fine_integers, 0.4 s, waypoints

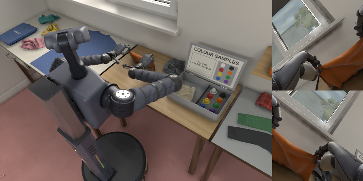R 602 12 103, 73 4 -68, 68 1 73, 0, tips 16 44 122, 23 59 125, 6 56 124, -10 43 56, -22 42 51. L 612 218 103, 72 -10 -68, -68 6 -73, 0, tips 17 -43 122, 23 -57 125, 6 -55 124, -10 -43 56, -22 -42 51. Base. Camera -259 -649 1006, 47 47 -75, 61 -79 -11
60158,1170,10347,17283,17659,7863,0,1643,4365,12179,2345,5878,12538,588,5627,12433,-998,4290,5607,-2165,4173,5113,61219,21837,10342,-16656,18490,-8218,0,1678,-4289,12209,2342,-5713,12499,619,-5468,12411,-1006,-4261,5617,-2172,-4168,5118,0,0,0

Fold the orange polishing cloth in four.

57469,1254,9594,17285,17648,7848,0,1771,5647,11649,2174,4877,12180,514,4835,12033,-1010,4316,5580,-2126,4167,5146,58543,21928,9535,-16658,18505,-8211,0,1698,-5699,11595,2165,-4852,12173,568,-4773,12081,-1019,-4288,5597,-2108,-4089,5168,-1,0,-5
